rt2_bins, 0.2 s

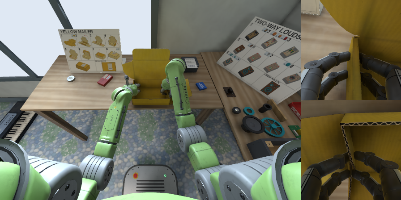R 588 -111 51, 26 0 -96, -1 100 0, 0, tips 18 -3 144, 18 11 146, -18 6 146, -18 -8 146. L 631 114 44, 79 -9 -61, -1 -99 13, 2, tips 18 12 144, 18 -6 142, -18 -10 143, -18 9 143. Base. Head 0 55. Camera 105 0 647, 57 0 -82, 0 -100 0

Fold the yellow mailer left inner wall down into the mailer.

0 128 128 128 128 128 128 255 128 128 128 128 128 128 128 128 128 128 128 128 128 128 126 142 128 128 255 128 128 128 128 128 128 128 128 128 128 128 128 128 128 128 128 128
